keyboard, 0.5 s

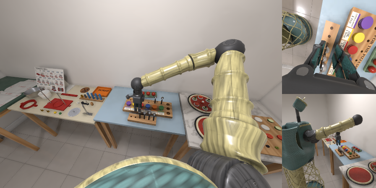R -24 582 497, 0 100 0, 19 0 98, 32. Base. Head -24 41. Camera 741, 0 66 75, 100 0 0

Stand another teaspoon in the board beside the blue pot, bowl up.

> d2 f41 x1
